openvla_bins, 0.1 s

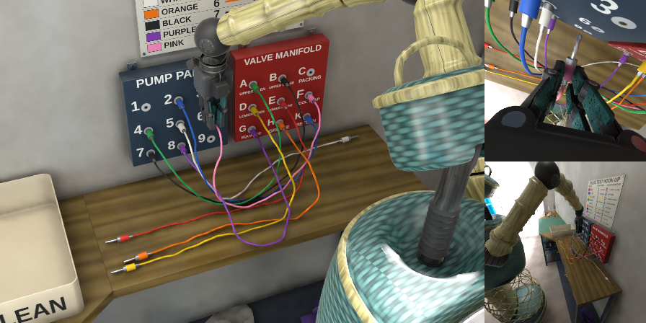R -73 -109 1605, -3 74 68, 88 -30 37, 14. Base. Camera 2007, 1 -77 -64

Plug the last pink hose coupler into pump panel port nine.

131 141 141 128 133 132 1 128 128 128
